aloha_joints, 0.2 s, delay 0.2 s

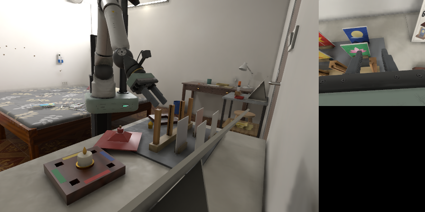R joints 1 24 3 117 -71 -24 -131, 635 102 192, 67 41 -62, 52 -85 0, 42. Torso joints 463. Base. Camera 1138 -149 320, -87 44 -25, 43 90 7
[0.013, 0.418, 0.045, 2.039, -1.239, -0.412, -2.282, 0.38, 0.463, 0.000, 0.000, 0.000]

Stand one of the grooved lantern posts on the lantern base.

[0.004, 0.440, 0.034, 2.044, -1.185, -0.426, -2.339, 0.38, 0.463, 0.000, 0.000, 0.000]
